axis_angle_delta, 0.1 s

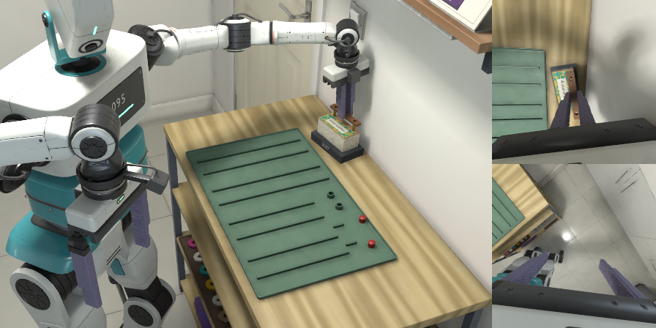R 372 -347 405, 0 0 -100, 0 -100 0, 128. L 456 662 121, 6 6 -100, 57 82 9, 17. Base. Camera 837 -897 1149, -32 72 -61, 91 41 0

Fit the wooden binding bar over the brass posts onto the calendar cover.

right position: 0.0 0.0 0.0
left position: -0.1 0.3 -0.1; rotation: 0.00 0.00 1.00 0.5; gripper: 0.0
base: 0.0 0.0 0.0
